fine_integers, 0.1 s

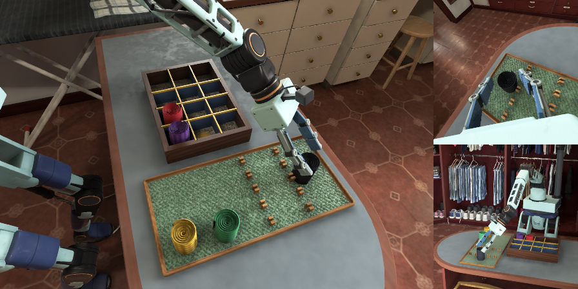R 796 -119 93, 54 -44 -72, -63 -77 0, 70. Base. Camera 507 -398 567, 14 58 -80, 98 -19 3
79583,-11922,9252,25409,-9090,10283,6958,0,0,0

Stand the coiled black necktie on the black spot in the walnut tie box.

79630,-11969,8199,25402,-9069,10340,6958,-10,8,0
